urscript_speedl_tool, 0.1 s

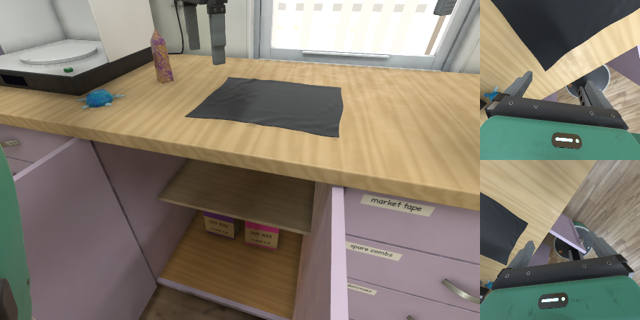R 259 28 268, 0 100 0, 47 0 -89, 110. L -65 107 476, 0 100 0, 47 0 -88, 110. Camera 1133, -1 61 80, 100 2 0

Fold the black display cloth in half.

speedl(in_tool([0.002, -0.003, 0.000, 0.00, 0.00, 0.00]), a=5) # right
rq_move(0) # right
speedl(in_tool([0.021, -0.015, 0.013, -0.13, 0.00, 0.04]), a=5) # left
rq_move(0) # left
